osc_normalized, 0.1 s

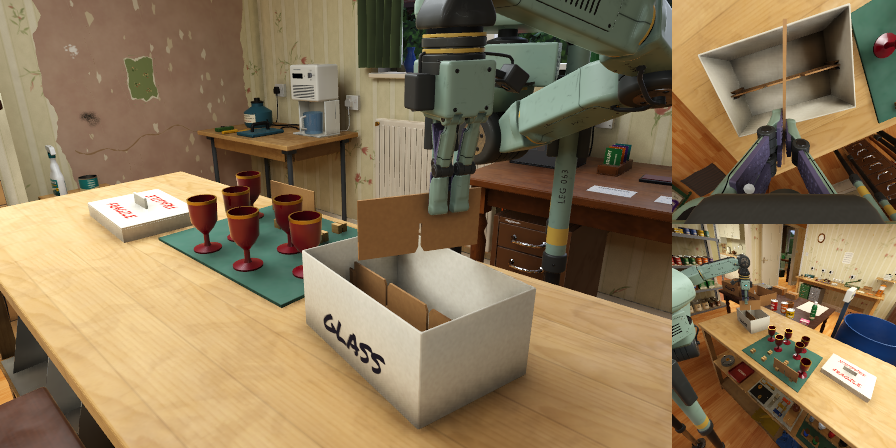R 729 18 1048, -1 -1 -100, -76 -65 1, 2. Base. Camera 1253 134 1208, -85 -41 -34, -43 90 -3

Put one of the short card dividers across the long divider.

[0.045, 0.036, -0.001, 0.001, 0.001, 0.009, 1.00, 0.000, 0.000, 0.000]
